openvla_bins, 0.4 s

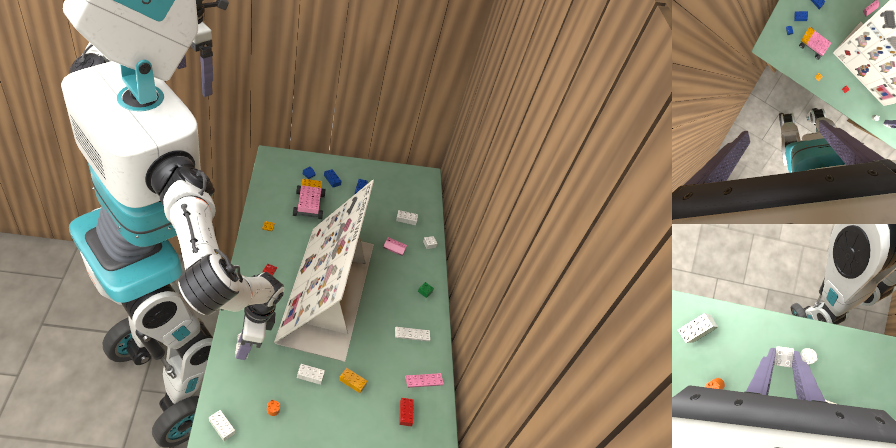R -233 310 1569, -31 64 70, 1 -74 68, 30. L -370 -384 1637, -11 67 73, 60 63 -49, 128. Base. Camera 2182, 11 -67 -74

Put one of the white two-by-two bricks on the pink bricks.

148 60 167 129 129 130 42 128 128 128 128 128 128 255 128 128 128
